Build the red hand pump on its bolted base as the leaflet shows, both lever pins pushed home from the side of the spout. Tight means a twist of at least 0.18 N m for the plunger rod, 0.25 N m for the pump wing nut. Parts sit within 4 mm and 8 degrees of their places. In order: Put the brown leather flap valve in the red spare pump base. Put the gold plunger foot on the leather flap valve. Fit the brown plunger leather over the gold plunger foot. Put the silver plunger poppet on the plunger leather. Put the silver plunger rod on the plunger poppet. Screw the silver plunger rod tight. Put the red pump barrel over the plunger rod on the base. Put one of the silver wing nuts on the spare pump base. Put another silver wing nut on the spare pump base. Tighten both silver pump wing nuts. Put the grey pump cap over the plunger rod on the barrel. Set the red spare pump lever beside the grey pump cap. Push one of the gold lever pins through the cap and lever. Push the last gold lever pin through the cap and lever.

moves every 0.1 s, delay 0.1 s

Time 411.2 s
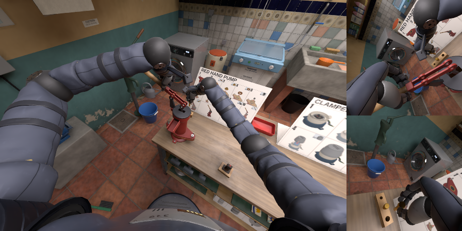C550 R527623386496600505472494596010t515533624i523557626m507558625r490543556l478542551e576599295 L488578359470594516451499413012t515467624i524440625m506440625r490457556l478459551e413549317 E505550

R541478471508493488500 L498503500
R535475466508492486500 L498502500
R525471461510492484500 L499501500
R509470456511492483500 L499501500
R494470453511491483500
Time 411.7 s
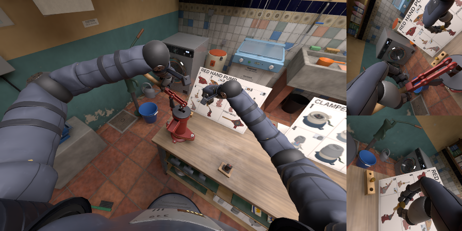C550 R548608368521594526457485589010t514533624i523557625m507558625r490543556l478542551e601598281 L488580360470594516451499413012t514467624i524440625m506440625r490457556l478459551e412550317 E505550

R480472454511491483500
R470475457511492483500
R463478460511492482500
R459482462511491482500
R456486465512491482500
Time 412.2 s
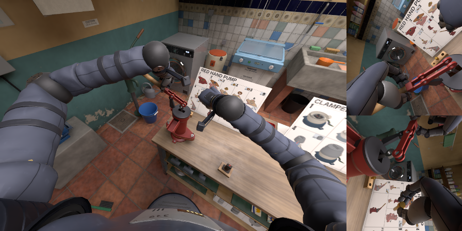C550 R538595348541578548440483578010t514533624i523557625m507558625r490543556l478542551e600597283 L488580360470594516451499413012t515467624i524440625m506440625r490457556l478459551e412550317 E505550

R453490468512491481500
R451494471512490481500e457495528
R450497474513490482500e455493526
R450499476513491482500e451493523
R449500480512491482500e450492519
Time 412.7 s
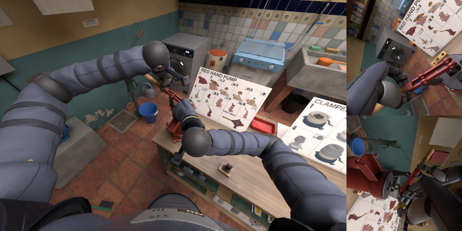C550 R511588331552544573422491561010t514533624i523557625m507558625r490543556l478542551e574595299 L488580360470594516451499413012t515467624i524440625m506440625r490457556l478459551e412550317 E505550

R449502495511491483500e456489515 L500499499
R452504511510492486500e465488511
R462506522507494489500t503515495m499492496e477490508
R474506526505496493500e488492505
R490504522502498497500
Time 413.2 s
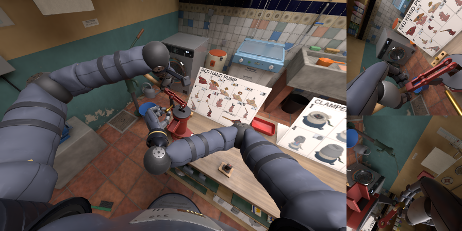C550 R487589334550516585414503550010t515533624i524557625m507558625r490543556l478542551e558589305 L488580360470594516451499413012t514467624i524440625m506440625r490457556l478459551e412550317 E505550

R501501515
R505499508500499500500t501512497i499493498m499493497
R503499503t501510497i499495498m499494497
R501500501
Rm500495498
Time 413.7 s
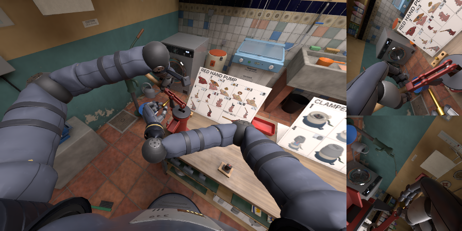C550 R486590339549513586413504549010t516533624i524558625m506558625r490543556l478542551e559588305 L488580360470594516451499413012t514467624i524440625m506440625r490457556l478459551e412550317 E505550

Rt500510497i499494498
hold
hold
R501500500501500500500 L500500500
R501501500501499500500 L499502500500501500500
